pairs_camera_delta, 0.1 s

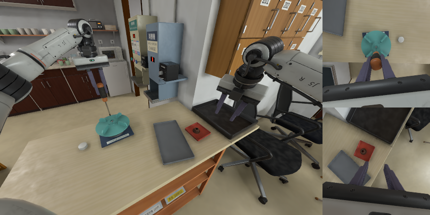R 277 28 468, 9 65 76, 74 47 -49, 52. L -306 -84 555, 0 83 56, -80 34 -50, 28. Base. Camera 531, 0 -83 -56

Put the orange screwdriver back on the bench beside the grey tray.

R: position x=-23 y=+3 z=-13 rotation rx=-3.0 ry=+4.0 rz=+7.0 | L: position x=+0 y=+0 z=+0 rotation rx=-0.3 ry=-20.6 rz=-14.1 grip=-10 | base forward=+0 left=+0 turn_left=+0.0
